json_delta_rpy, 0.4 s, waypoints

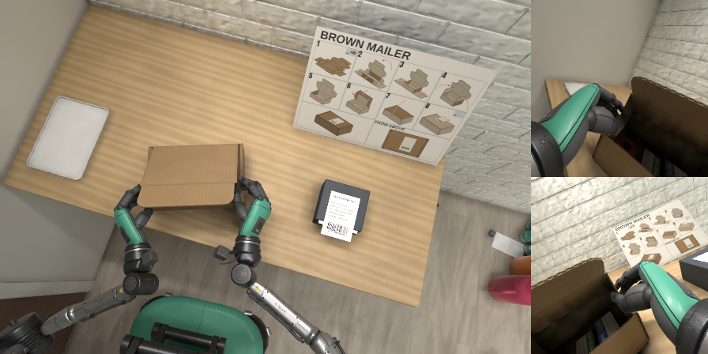R 582 -107 964, 69 62 -37, 72 -63 30, 0, tips 21 41 123, 21 59 127, 4 53 124, -12 47 121, -27 50 110. L 518 109 963, 91 -16 -39, -30 -90 -32, 0, tips 21 -42 123, 21 -62 127, 3 -52 126, -13 -49 122, -27 -51 109. Base. Camera 381 -216 1874, 25 5 -97, 21 -98 0

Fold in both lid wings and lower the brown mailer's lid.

{"right": {"position": {"x": -0.7, "y": 2.4, "z": -4.2}, "rotation": {"roll": -0.3, "pitch": 0.8, "yaw": 1.1}, "thumb": {"thumb_x": -5.2, "thumb_y": 8.6, "thumb_z": -2.8}, "index": {"index_x": -1.5, "index_y": -11.2, "index_z": -3.7}, "middle": {"middle_x": 0.0, "middle_y": -1.0, "middle_z": 0.0}, "ring": {"ring_x": 0.0, "ring_y": 0.1, "ring_z": 0.2}, "little": {"little_x": 0.2, "little_y": 0.8, "little_z": 0.0}}, "left": {"position": {"x": 0.5, "y": 2.5, "z": -0.8}, "rotation": {"roll": 0.0, "pitch": 0.5, "yaw": -0.5}, "grip": 0.12, "thumb": {"thumb_x": -0.9, "thumb_y": 7.0, "thumb_z": 0.0}, "index": {"index_x": 0.5, "index_y": -6.0, "index_z": -0.1}, "middle": {"middle_x": 0.1, "middle_y": -9.0, "middle_z": -0.1}, "ring": {"ring_x": 0.0, "ring_y": -8.7, "ring_z": 0.0}, "little": {"little_x": 0.1, "little_y": -7.7, "little_z": 0.0}}, "base": {"forward": -0.3, "left": 0.3, "turn_left": 0.0}}
